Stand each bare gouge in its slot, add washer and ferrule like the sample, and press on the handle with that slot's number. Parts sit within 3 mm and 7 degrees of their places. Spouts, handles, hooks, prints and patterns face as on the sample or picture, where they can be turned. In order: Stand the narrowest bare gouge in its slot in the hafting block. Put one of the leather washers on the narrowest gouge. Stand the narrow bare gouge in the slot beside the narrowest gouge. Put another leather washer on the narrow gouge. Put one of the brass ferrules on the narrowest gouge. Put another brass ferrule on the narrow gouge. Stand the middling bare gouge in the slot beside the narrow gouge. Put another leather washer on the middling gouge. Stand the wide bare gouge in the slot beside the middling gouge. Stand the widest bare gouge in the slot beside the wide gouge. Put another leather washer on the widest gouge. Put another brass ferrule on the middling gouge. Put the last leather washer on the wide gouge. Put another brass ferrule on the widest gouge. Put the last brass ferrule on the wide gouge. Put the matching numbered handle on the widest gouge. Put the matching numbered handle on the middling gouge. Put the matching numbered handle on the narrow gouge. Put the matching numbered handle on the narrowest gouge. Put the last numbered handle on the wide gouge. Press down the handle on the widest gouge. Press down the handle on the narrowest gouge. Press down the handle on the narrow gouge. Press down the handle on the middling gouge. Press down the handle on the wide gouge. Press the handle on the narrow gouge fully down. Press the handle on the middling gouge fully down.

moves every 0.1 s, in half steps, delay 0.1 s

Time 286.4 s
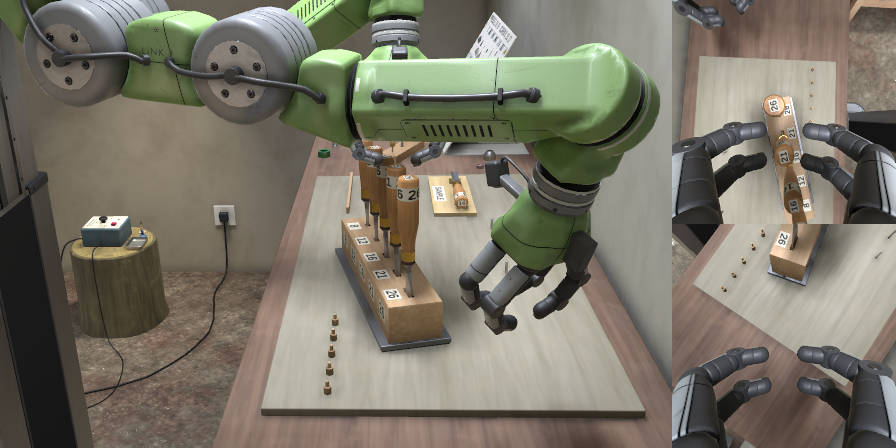C522 R540602429482594529585500553027t518478631i518521631m482521630r482478631e477537434 L514580485498594466400500504035t518525631i518475631m482475631r482526631e453556536

hold
hold
R491496513t500498500i500503500m500503500r500497500 L502488506
R487492523498502498500t500492500i500509500m500508500r500492500 L509476514
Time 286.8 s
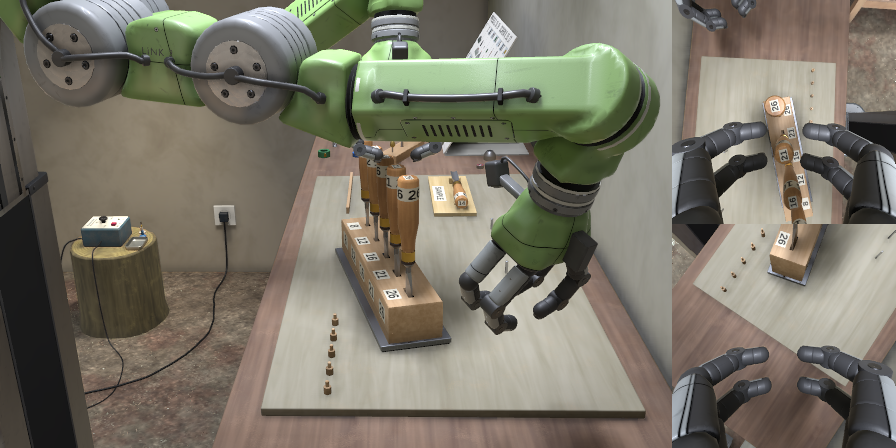C522 R539602430482594529585500553028t518478631i518522631m482522631r482478631e477537434 L514579485499594466400500503035t518525631i518475631m482475631r482526631e453555536

R489494521t500488503i500514504m500513504r500487504 L526472537
Rt500487507i500514508m500514508r500486508 L544480562
L555492585
R498498502t500496504 L558502597
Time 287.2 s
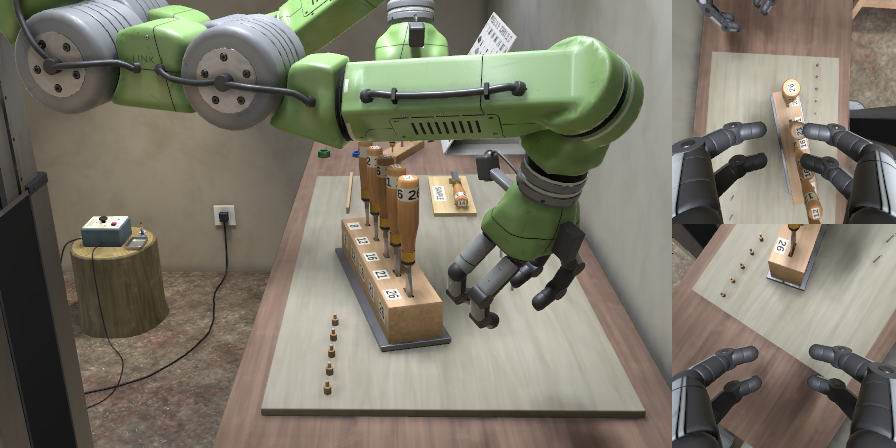C522 R538601432483594528585500553057t518464637i518537637m482537637r482463638e475539436 L523575496499594466400500503035t518525631i518475631m482475631r482526631e458550540

L552510605
R494496506 L545514610
R480490533496502498500 L535516612
R466482564492504496500e456518543 L529518613e511498523
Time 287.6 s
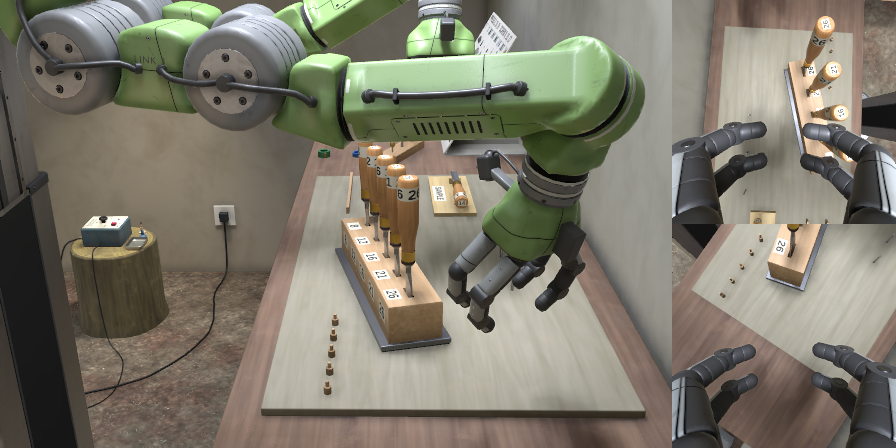C522 R537601434483595528585500552059t518463638i518538639m482538638r482462639e473540438 L533578518498594465400499503035t518525631i518475631m482475631r482526631e463548548

R453478587486506495500t500499501 L521520615
R452474595484510493500 L515522617
R450480597484512493500 L507524618
R452482595483510491500 L501522616
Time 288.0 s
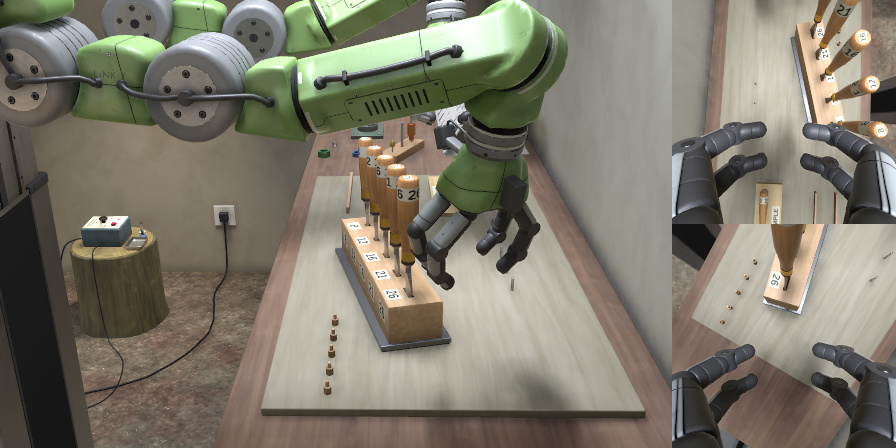C522 R528596452490598518589501546060t518462639i518538639m482538639r482462639e458546449 L537582542499594465400500503035t518525631i518475631m482475631r482526631e464548557

R452488595484510493500 L494522609
R451494593486510493500 L490520597
R457506583490508495500 L486514571
R466518566492506496500 L487508545
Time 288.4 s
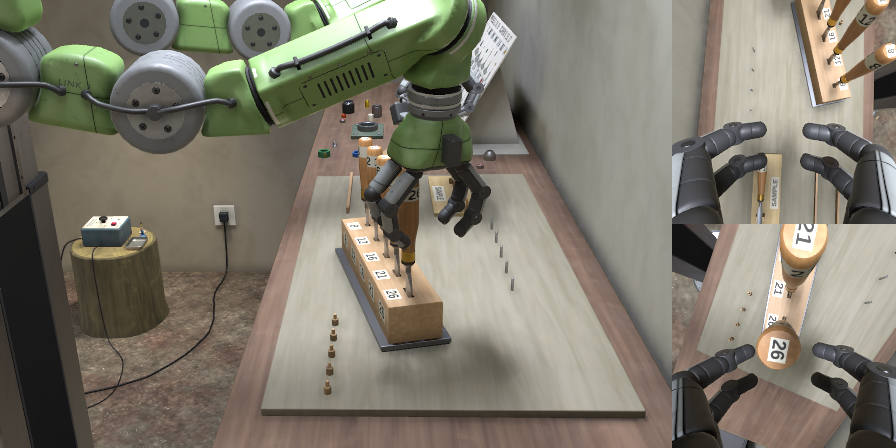C522 R519595471497600507591500540060t518462639i518538639m482538639r482462639e447552458 L535587562499594465400500503035t518525631i518475631m482475631r482526631e464547565

R478530539496504498500 L491502521
R489538515
R496540500500500500500
R498534498
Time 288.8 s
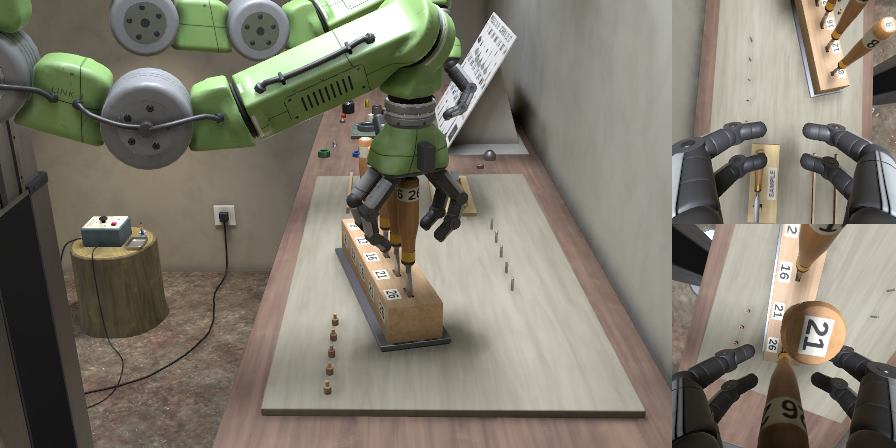C522 R516601477498600505592500539060t518462639i518538639m482538639r482462639e444556460 L535587565499594465400500503035t518525631i518475631m482475631r482526631e463547566

R498530498
R496534498
R494542498
R492550498
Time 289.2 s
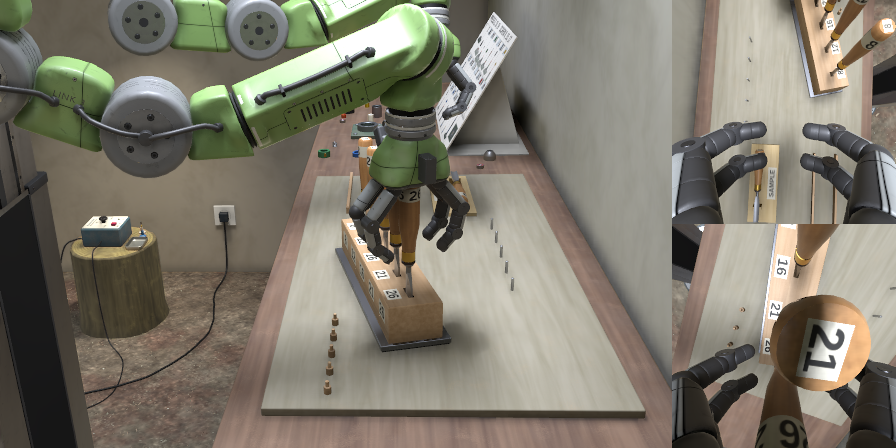C522 R517604477500600504592498539060t518462639i518538639m482538639r482462639e444559460 L534587565499594466400500503035t518525631i518475631m482475631r482526631e463547566

R492550496
R490550495
hold
hold
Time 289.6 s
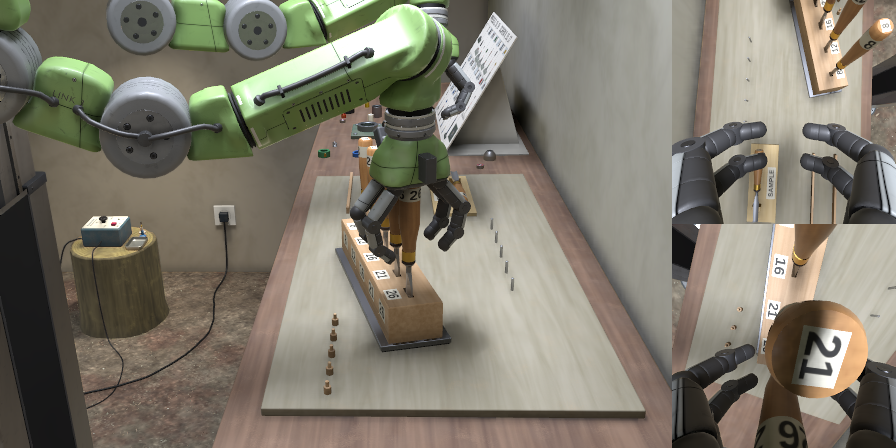C522 R518604477501600504592498539060t518462639i518538639m482538639r482462639e444559460 L534587565499594466400500503035t518525631i518475631m482475631r482526631e463547566

hold
L504500498
L506500496
L510502493
L510502493
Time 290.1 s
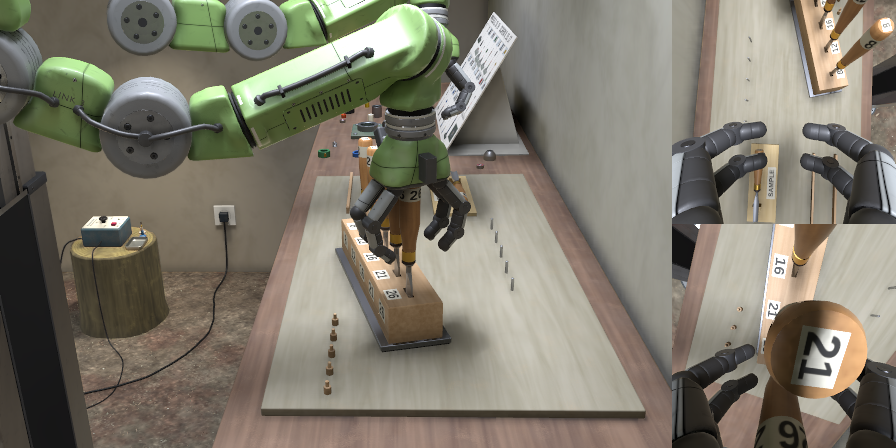C522 R518604477501600504592498539060t518462639i518538639m482538639r482462639e444559460 L534587565499594466400500503035t518525631i518475631m482475631r482526631e464547566

hold
hold
hold
R488536495
R488522495
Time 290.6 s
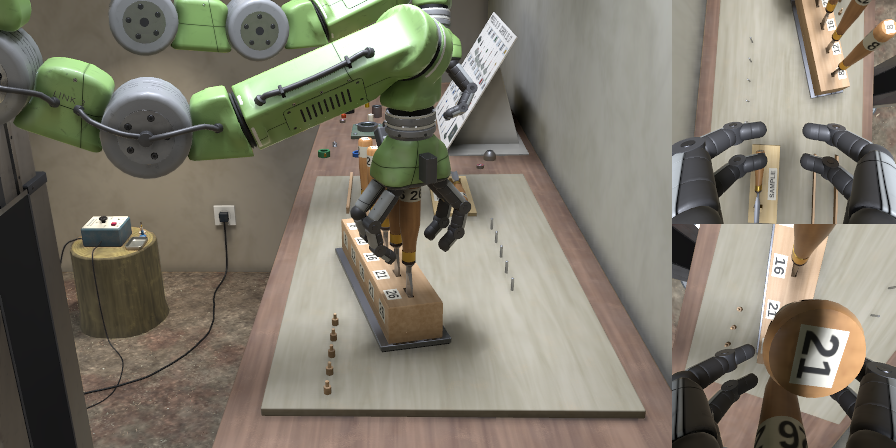C522 R518604477501600504592498539060t518462639i518538639m482538639r482462639e444559460 L535587564499594466400500503035t518525631i518475631m482475631r482526631e464547566

R490502497
R492480498
R494460504
R491446519
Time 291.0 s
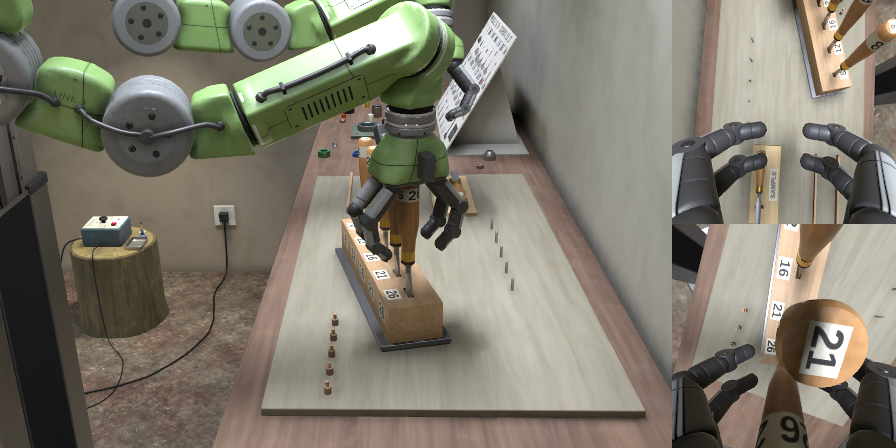C522 R517602477498600504592500539060t518462639i518538639m482538639r482462639e444556460 L536587564499594466400500503035t518525631i518475631m482475631r482526631e464547566

R485452549
R481464579
R478480599
R478492607
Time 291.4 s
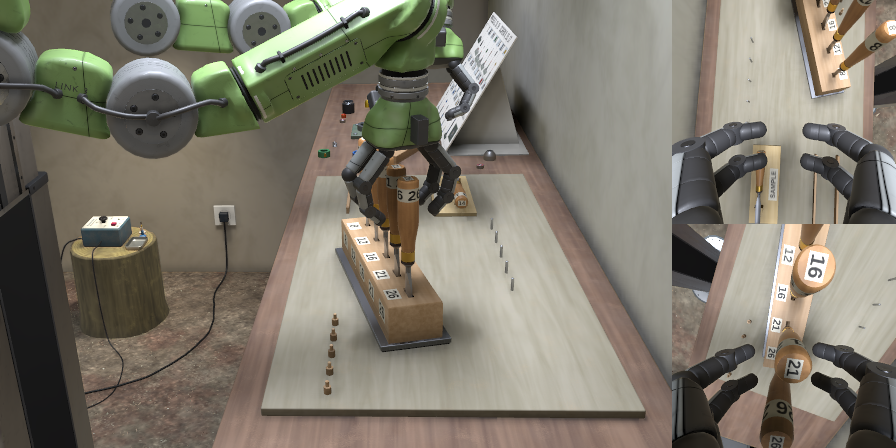C522 R515593486498600504592500539060t518462639i518538639m482538639r482462639e445553463 L535587564499594466400500503035t518525631i518475631m482475631r482526631e464547566

R479500611
R477506612
R476512610
R476518610
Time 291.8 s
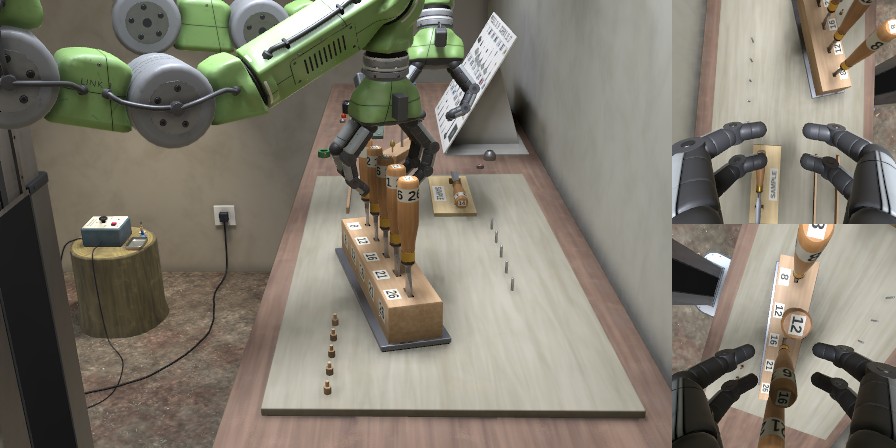C522 R510593512497600504592501539060t518462639i518538639m482538639r482462639e447554475 L536587564499594466400500503035t518525631i518475631m482475631r482526631e464547566

R476528604 Le500486500
R479538589
R485544559
R494546530
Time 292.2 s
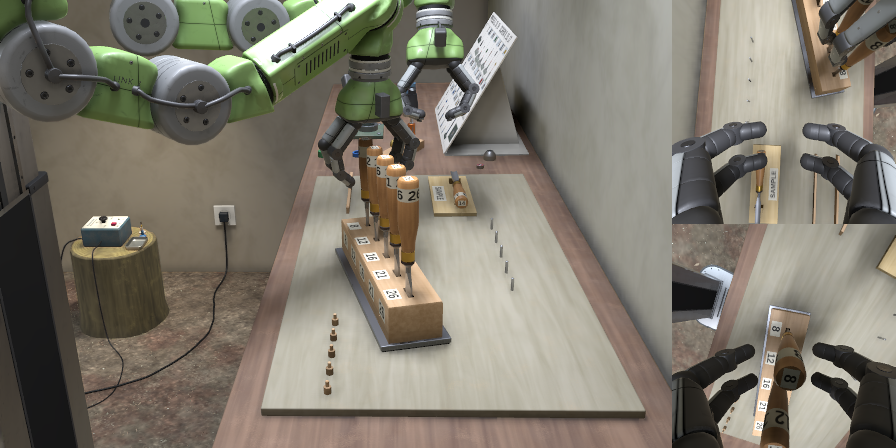C522 R506600532497600503592501539060t518462639i518538639m482538639r482462639e449557484 L535587565499594466400500503035t518525631i518475631m482475631r482526631e463545565

R498544508
R498538498
R498534496 L498498496
R496532498
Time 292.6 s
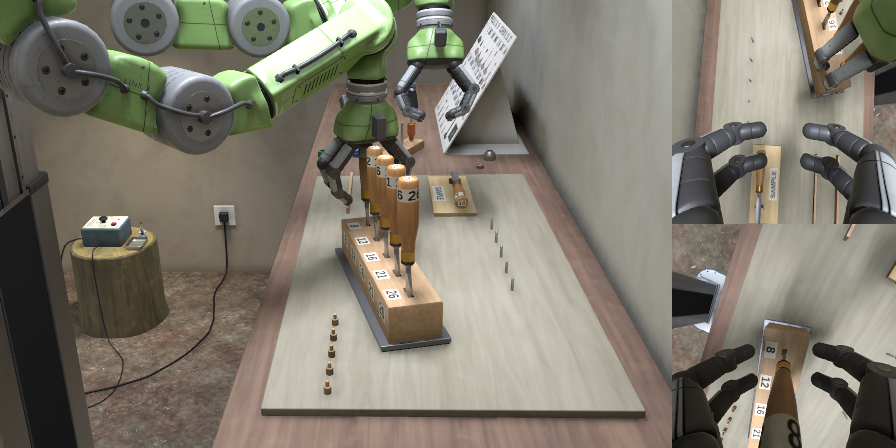C522 R506608535498600505592500539060t518462639i518538639m482538639r482462639e448560484 L535587564499594466400500503035t518525631i518475631m482475631r482526631e463545565

R494540496
R494548494
R494550492
hold
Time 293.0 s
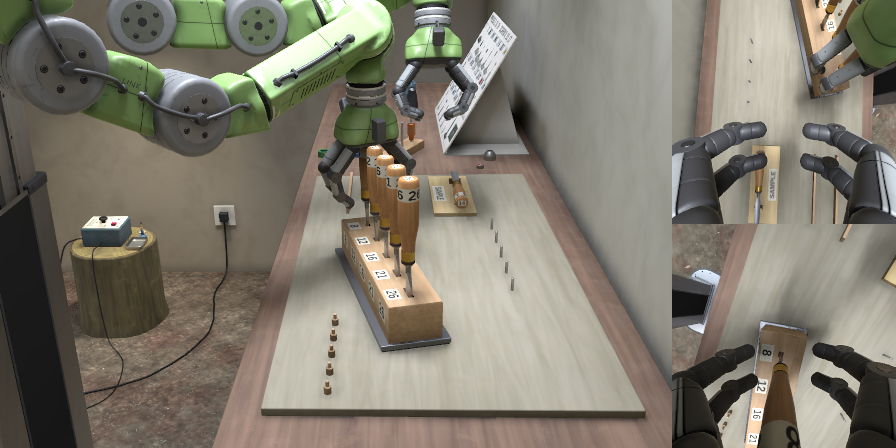C522 R506608536500600505592498539060t518462639i518538639m482538639r482462639e449561484 L535587564499594466400500503035t518525631i518475631m482475631r482526631e464545565

hold
hold
hold
R487536489
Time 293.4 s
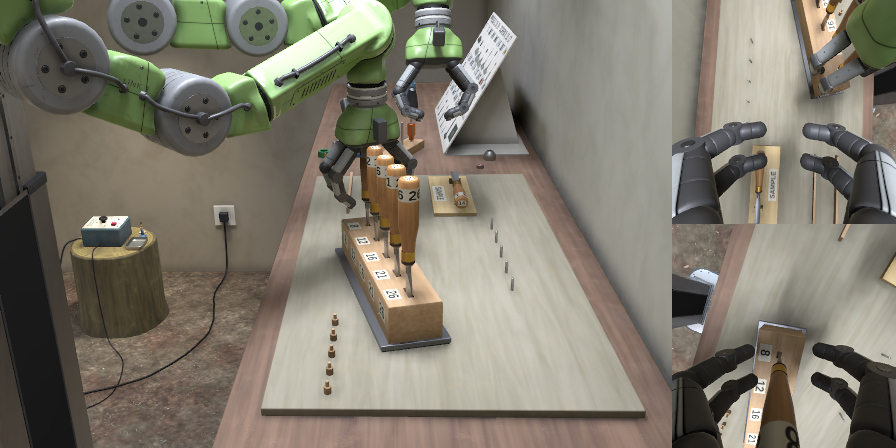C522 R507608536500600505592498539060t518462639i518538639m482538639r482462639e449561485 L535587564499594466400500503035t518525631i518475631m482475631r482526631e464545565

R487520489
R491498490
R494476492
R497460486
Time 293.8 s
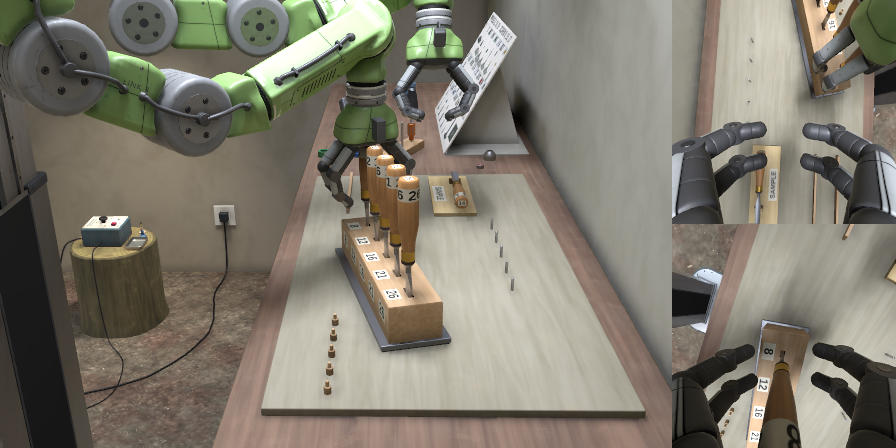C522 R506607535498600504592500539060t518462639i518538639m482538639r482462639e449560484 L536587564499594466400500503035t518525631i518475631m482475631r482526631e464546566

R500454474
R505468446
R510488423
R508510433
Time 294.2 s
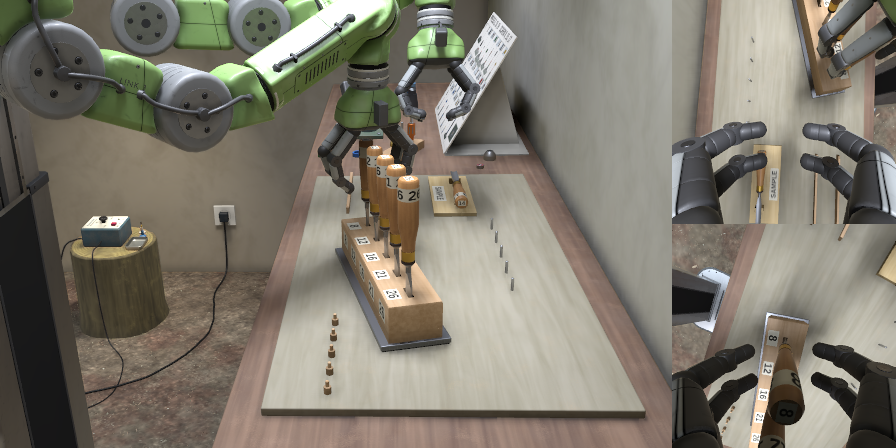C522 R506600530498600505592500539060t518462639i518538639m482538639r482462639e448559482 L536587564499594466400500503035t518525631i518475631m482475631r482526631e463545565

R508526459
R503536484
R502536494
R498534498
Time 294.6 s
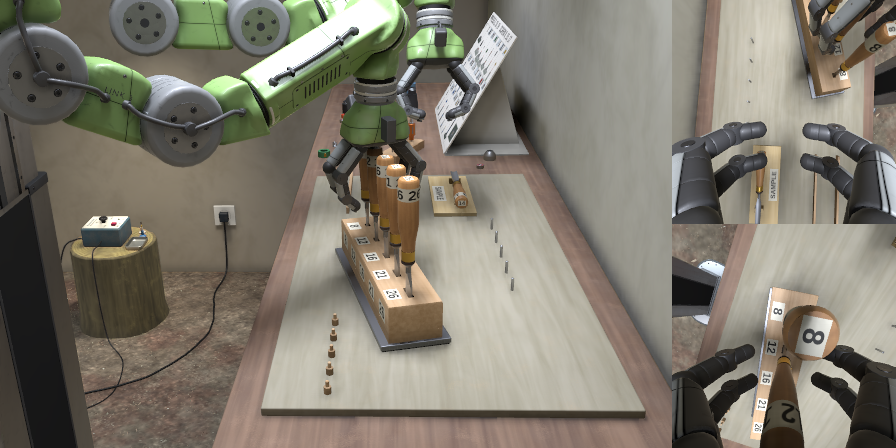C522 R508605520497600505592500539060t518462639i518538639m482538639r482462639e447561477 L536587564499594466400500503035t518525631i518475631m482475631r482526631e464545565

R496532498
R492540496
R492548494
R492550492
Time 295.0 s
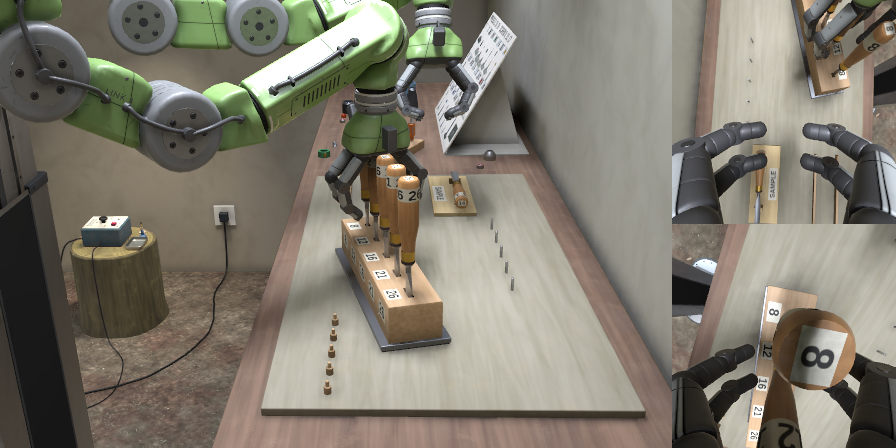C522 R509607521500600505592498539060t518462639i518538639m482538639r482462639e447563477 L535587564499594466400500503035t518525631i518475631m482475631r482526631e464545565

R492550492
R504502500500500500500
hold
hold
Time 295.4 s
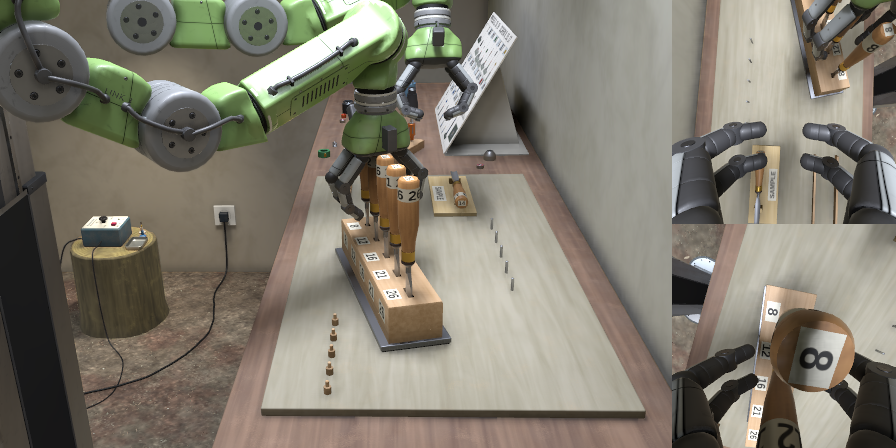C522 R510607521500600504592498539060t518462639i518538639m482538639r482462639e447563477 L535587564499594466400500503035t518525631i518475631m482475631r482526631e464546566

hold
hold
hold
hold
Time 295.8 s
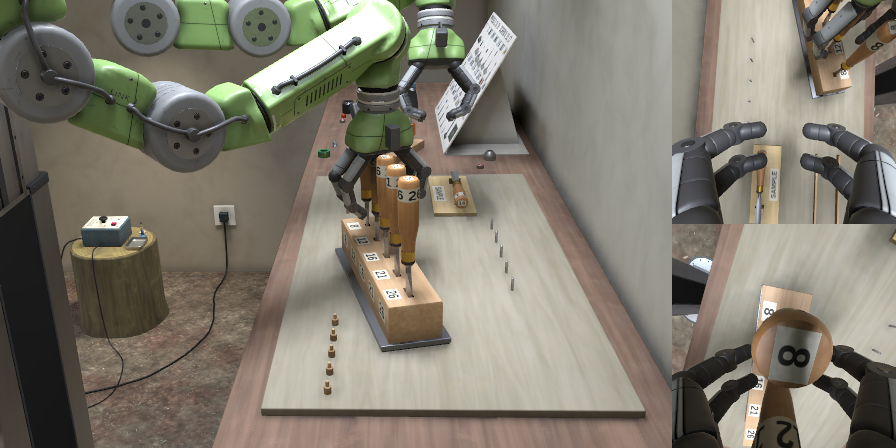C522 R510607521501600505592497539060t518462639i518538639m482538639r482462639e447563477 L535587564499594466400500503035t518525631i518475631m482475631r482526631e463545565

hold
R498506498500500502500
R496510496
R492516494500500502500
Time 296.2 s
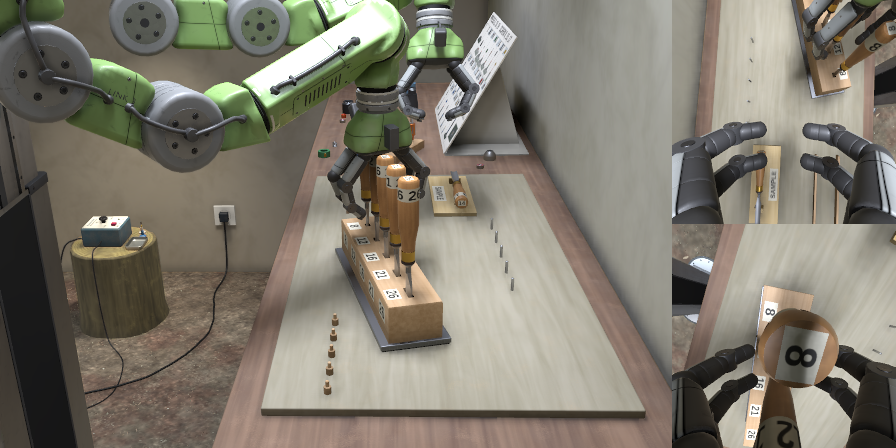C522 R510607521500600505592498539060t518462639i518538639m482538639r482462639e447563477 L536587564499594466400500503035t518525631i518475631m482475631r482526631e464545565

R488524493
R485532491500500504500
R485542489500500506500
R485548489
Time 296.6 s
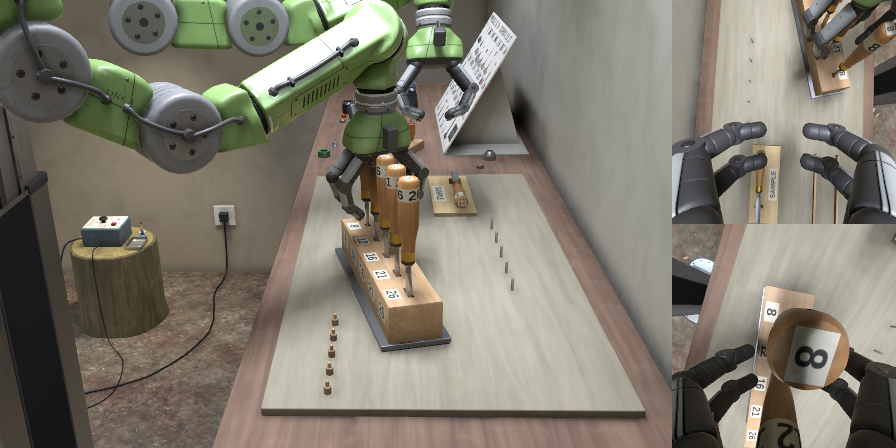C522 R509607521500600505592497539060t518462639i518538639m482538639r482462639e447563477 L535587564499594466400500503035t518525631i518475631m482475631r482526631e464545565

R485552489
R485552491
R504502500500500500500
hold
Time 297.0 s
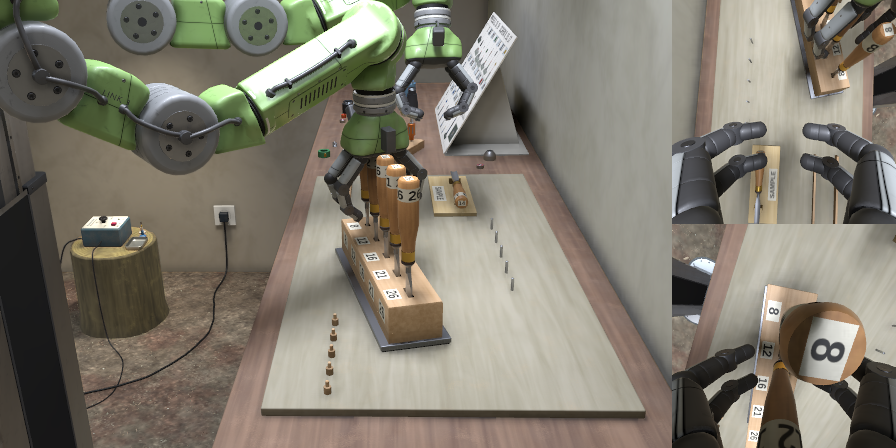C522 R509607520500600505592497539060t518462639i518538639m482538639r482462639e447563477 L535587564499594466400500503035t518525631i518475631m482475631r482526631e464546566

hold
hold
hold
R492504496
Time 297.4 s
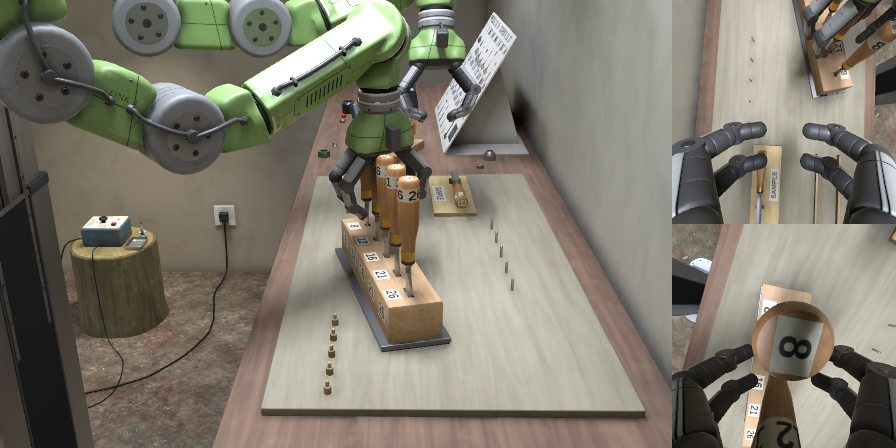C522 R510607521501600505592497539060t518462639i518538639m482538639r482462639e447563477 L536587564499594466400500503035t518525631i518475631m482475631r482526631e464545565

hold
R498504498
hold
R496508496500500502500
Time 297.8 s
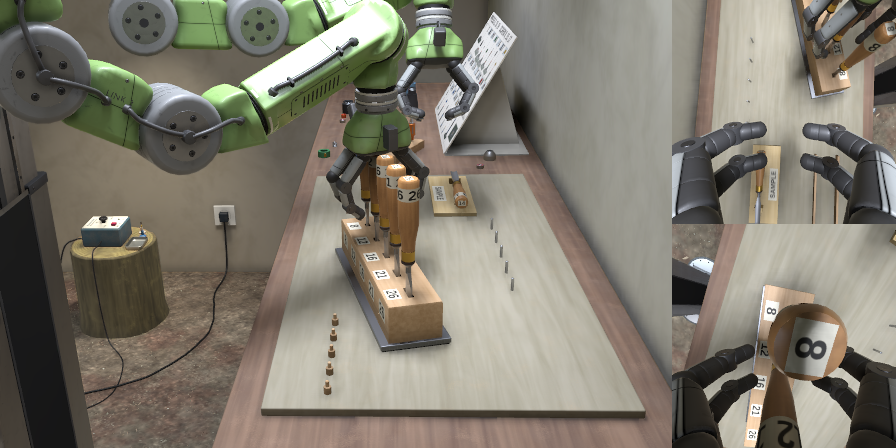C522 R510607521501600506592497539060t518462639i518538639m482538639r482462639e447563477 L535587564499594466400500503035t518525631i518475631m482475631r482526631e464545565

R492514494
R488522495500500504500
R486530493
R486538493498500504500
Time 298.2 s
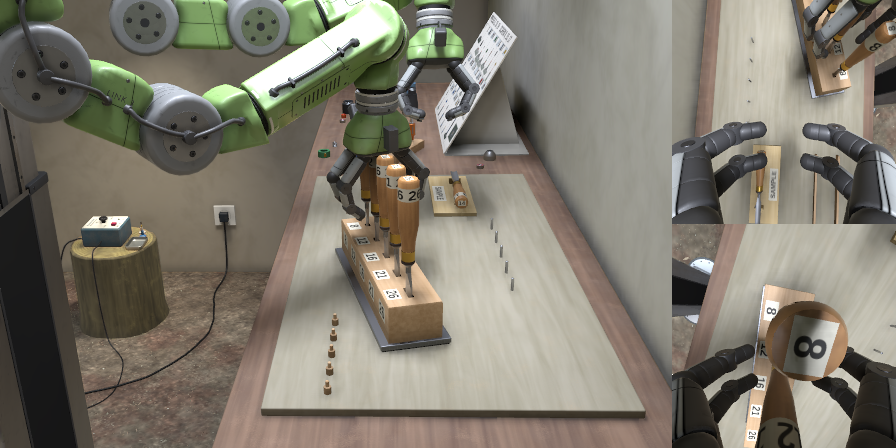C522 R510607521500600506592498539060t518462639i518538639m482538639r482462639e447563476 L535587564499594466400500503035t518525631i518475631m482475631r482526631e463545565

R485544491498500506500
R487548491
hold
R502502500500500500500
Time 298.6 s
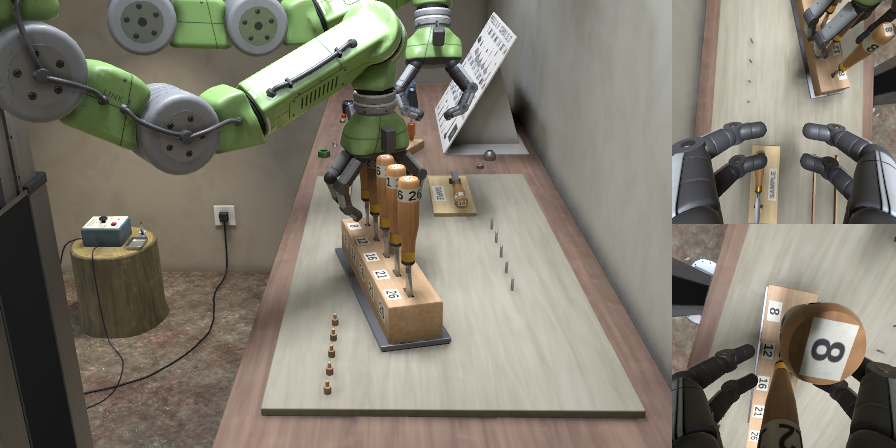C522 R509607520500600506592498539060t518462639i518538639m482538639r482462639e447564476 L535587564499594466400500503035t518525631i518475631m482475631r482526631e464545566

R502502500
hold
hold
hold
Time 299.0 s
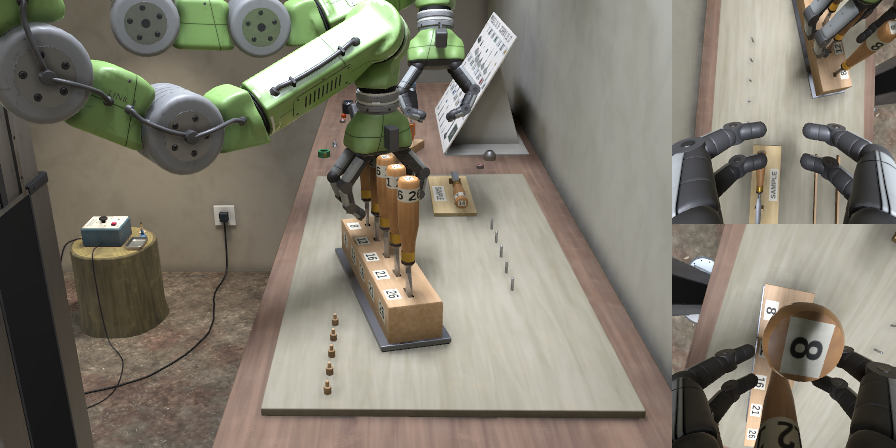C522 R510607521500600505592498539060t518462639i518538639m482538639r482462639e447563477 L536587564499594466400500503035t518525631i518475631m482475631r482526631e464545565

R492504496
hold
hold
hold
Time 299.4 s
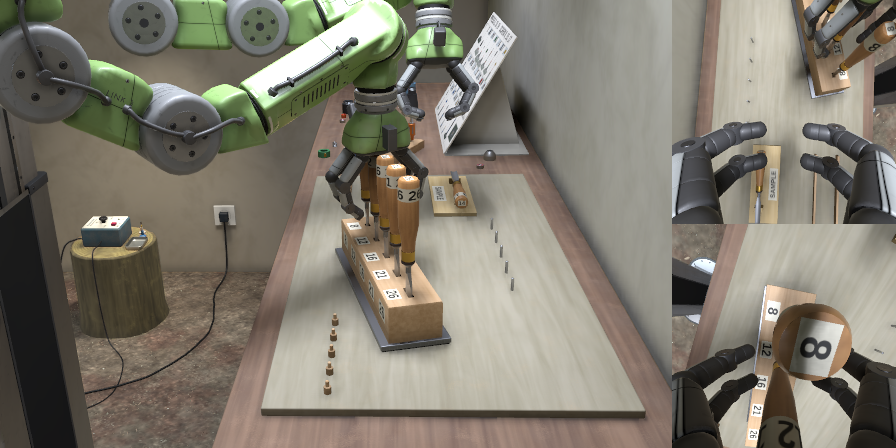C522 R509607521500600505592498539060t518462639i518538639m482538639r482462639e447564476 L535587564499594466400500503035t518525631i518475631m482475631r482526631e464545565

R496498498500500504500
R494492496
R494488496500500504500
R496488498
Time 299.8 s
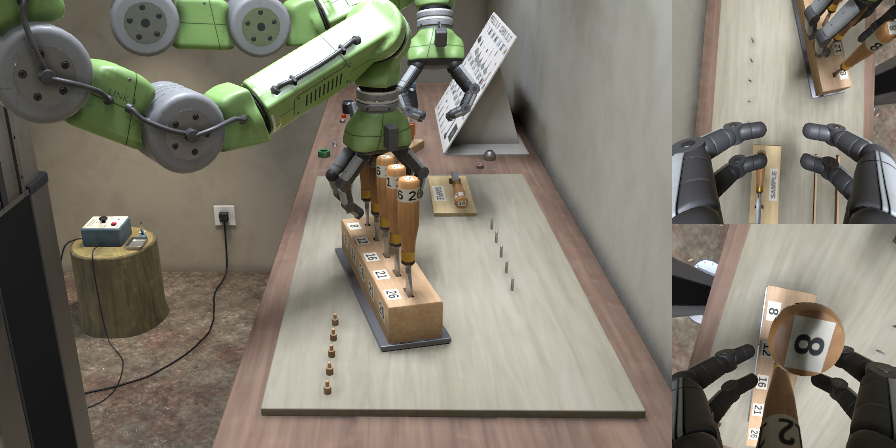C522 R509606520498600505592500539060t518462639i518538639m482538639r482462639e447563477 L536587564499594466400500503035t518525631i518475631m482475631r482526631e463545565

R498494498
R498506498
R496520496
R494530496
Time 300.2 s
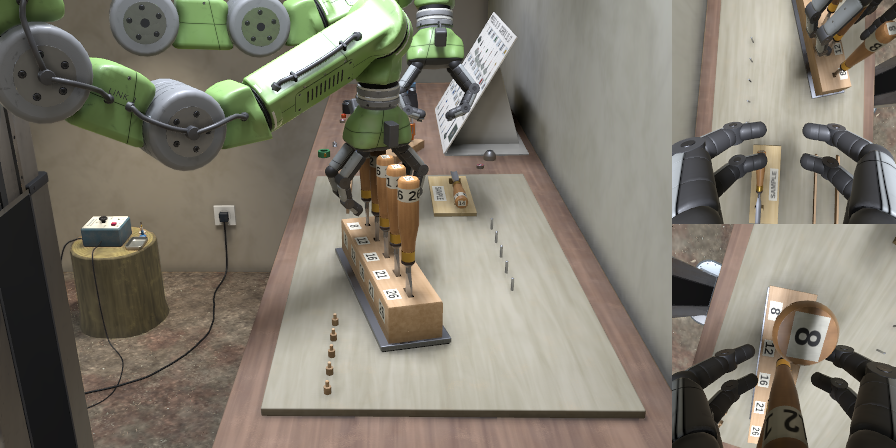C522 R509606520497600505592500539060t518462639i518538639m482538639r482462639e447563477 L535587564499594466400500503035t518525631i518475631m482475631r482526631e463545565

R492538494
R488554493
R485556491
hold
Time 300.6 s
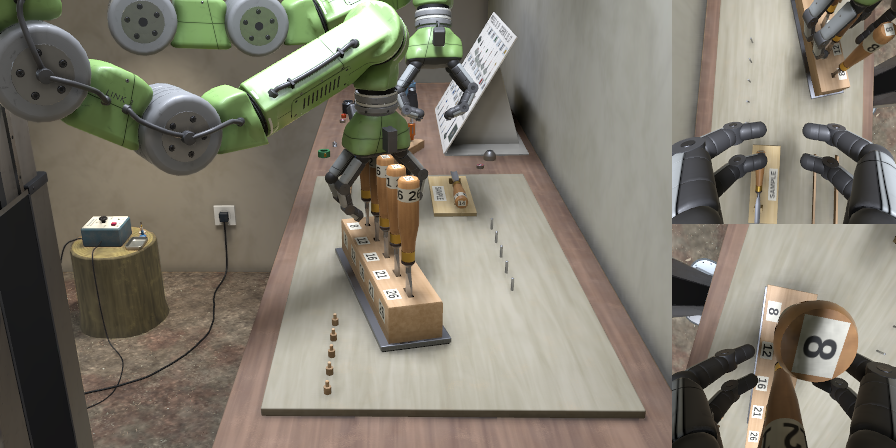C522 R509607521500600506592498539060t518462639i518538639m482538639r482462639e447564476 L535587564499594466400500503035t518525631i518475631m482475631r482526631e464545565

R506502500500500500500
R508502502
hold
hold
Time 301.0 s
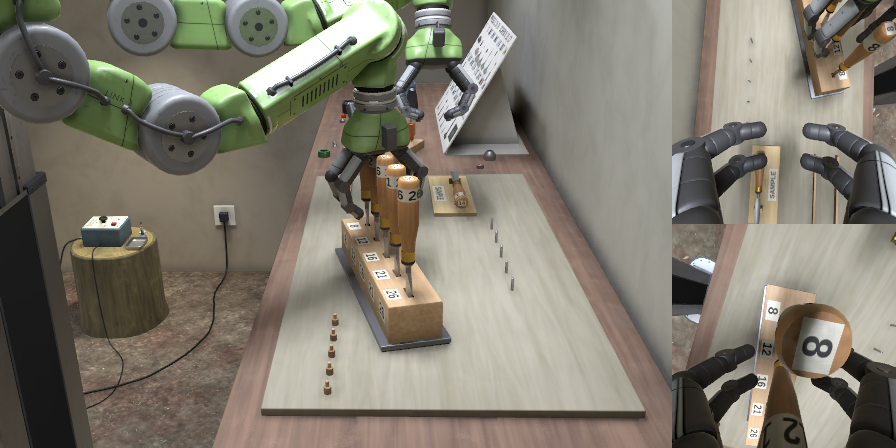C522 R510607521501600506592497539060t518462639i518538639m482538639r482462639e447564477 L536588564499594466400500503035t518525631i518475631m482475631r482526631e464546566

hold
R492504494
hold
hold
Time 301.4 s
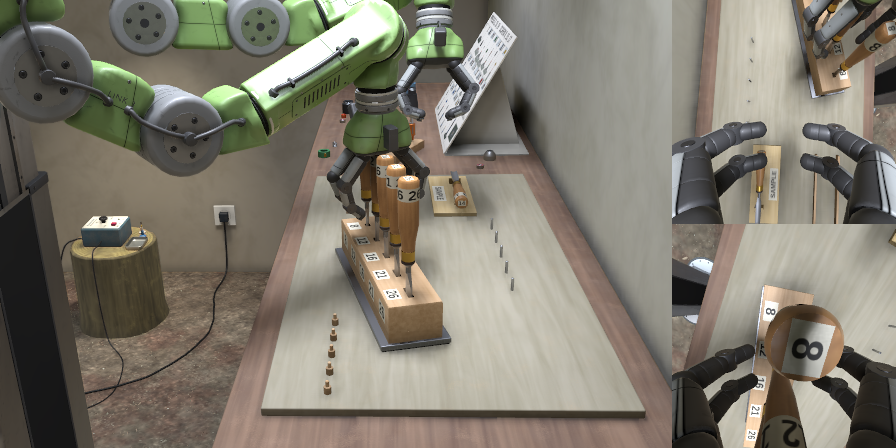C522 R510607521501600506592497539060t518462639i518538639m482538639r482462639e447564476 L535587564499594466400500503035t518525631i518475631m482475631r482526631e463545565

hold
hold
hold
R492514496500500504500
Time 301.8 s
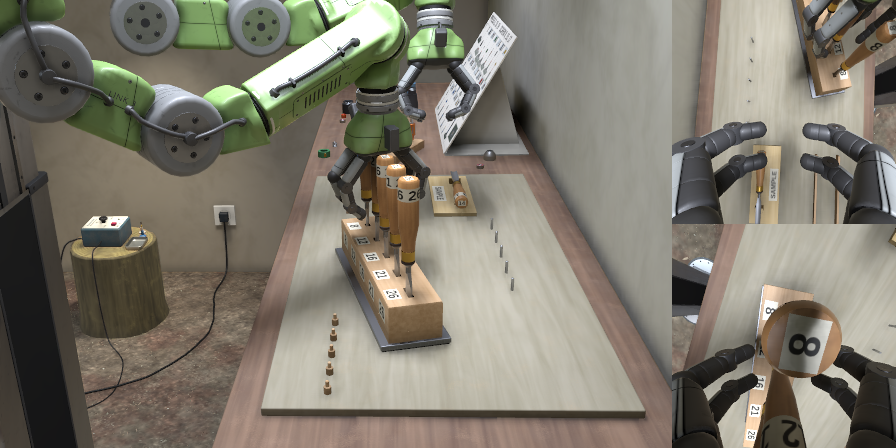C522 R510607521501600506592497539060t518462639i518538639m482538639r482462639e447564476 L536587564499594466400500503035t518525631i518475631m482475631r482526631e464545565

R488522495498500506500
R484524493498500506500
R479524491
R481522491
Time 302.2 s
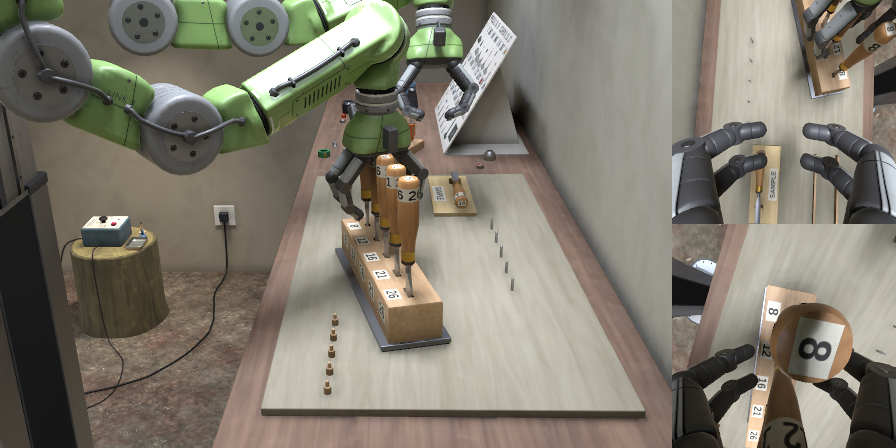C522 R508607521499600506592499539060t518462639i518538639m482538639r482462639e446564476 L535587564499594466400500503035t518525631i518475631m482475631r482526631e464545566

R485516491
R490508493
R494500494
R496488496
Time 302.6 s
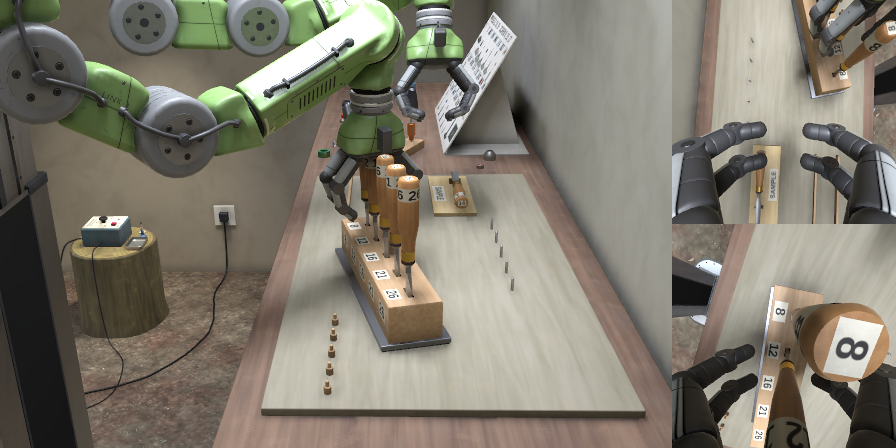C522 R507607520498600505592500539060t518462639i518538639m482538639r482462639e445564476 L535587564499594466400500503035t518525631i518475631m482475631r482526631e464545565

R496476494
R499466484500506500500
R504466470500512500500
R511474449500520500500
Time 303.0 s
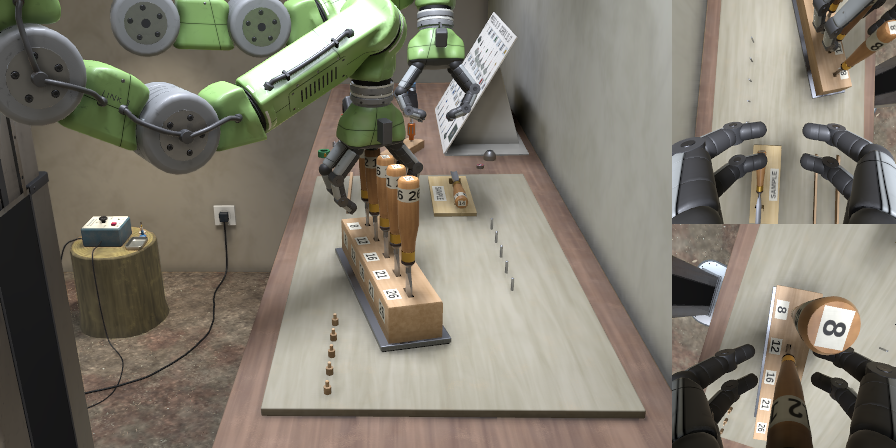C522 R507602518498600505593500536060t518462639i518538639m482538639r482462639e446562475 L536587564499594466400500503035t518525631i518475631m482475631r482526631e463545565

R516490435500526500500
R515510441500524500500
R510524459500516502500
R503532480498508500500
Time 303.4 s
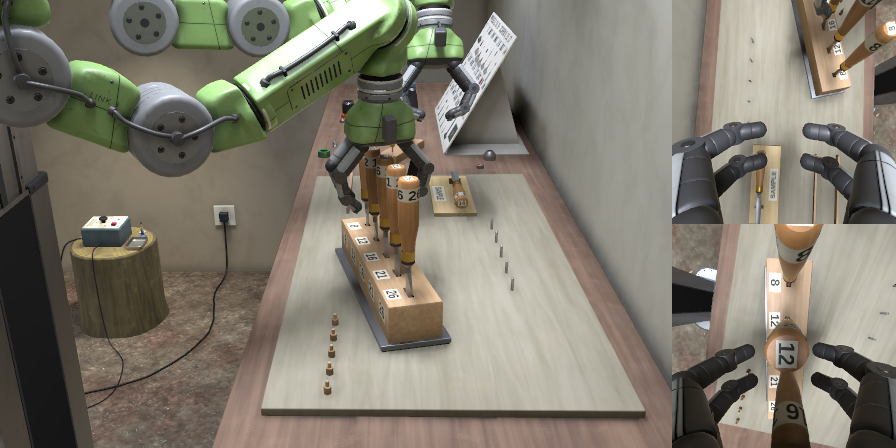C522 R510602507498600506598500521060t518462639i518538639m482538639r482462639e445564470 L536587564499594466400500503035t518525631i518475631m482475631r482526631e463545565

R500534492
R498536498
R496534500
R494542498500500502500
